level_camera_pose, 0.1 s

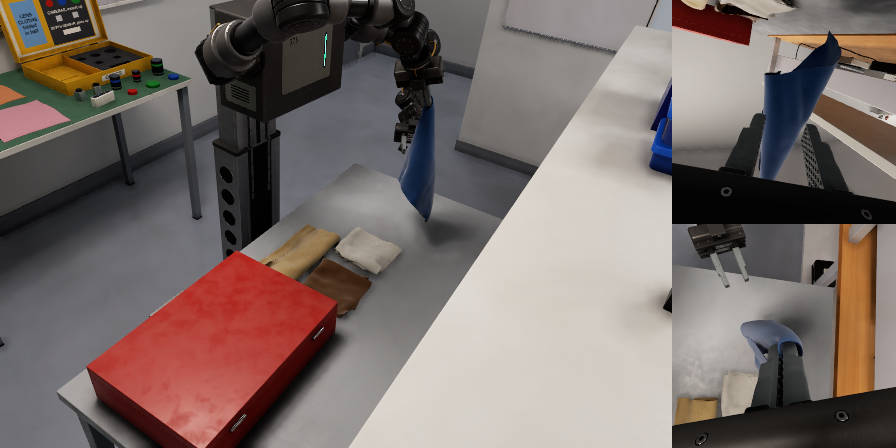R 264 521 1230, 37 87 32, 92 -29 -28, 2. L 287 764 1413, -11 9 -99, 99 0 -11, 36. Base. Camera 941, 4 60 80, 100 -7 0
R566630557537587532592471472002 L572691603489509401599500489036 B500500500

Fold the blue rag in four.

R566630557536589528593468484000
